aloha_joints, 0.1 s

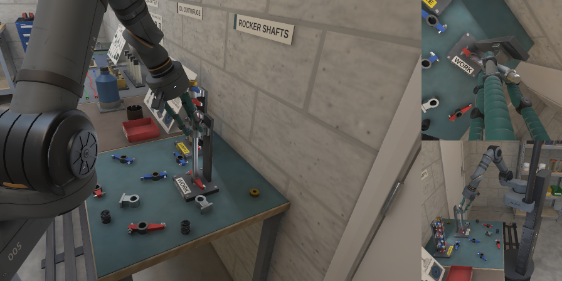R joints -7 -77 34 102 -48 41 -16, 365 452 233, 37 20 -91, 80 43 42, 35. Torso joints 870. Base. Camera 428 -250 608, -1 86 -51, 100 3 3
[-0.118, -1.347, 0.586, 1.788, -0.832, 0.708, -0.271, 0.28, 0.870, 0.000, 0.000, 0.000]

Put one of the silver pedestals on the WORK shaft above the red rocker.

[-0.053, -1.415, 0.736, 1.776, -0.943, 0.585, -0.066, 0.23, 0.870, 0.000, 0.000, 0.000]
